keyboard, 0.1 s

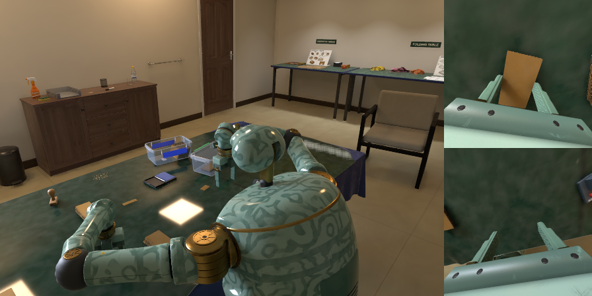R 9 618 1155, 0 100 0, 70 0 71, 80. L -405 779 858, 0 100 0, 95 0 32, 63. Base. Camera 800, -1 38 93, 100 1 0

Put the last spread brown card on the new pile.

L> d17 r7 w13 q3 x5
